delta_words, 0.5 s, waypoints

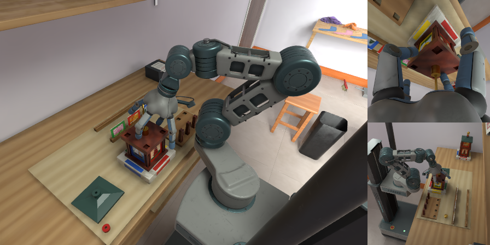R -77 488 485, -32 95 -2, -54 -20 -82, 85, tips 0 -46 157, 99 0 155, 0 58 158, -94 0 157. Base. Camera 655, 5 68 73, 100 -8 0

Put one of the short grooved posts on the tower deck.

R right 4 up 32 near 1 close 1t500500500i496500502m500500500r500500500 B500500500
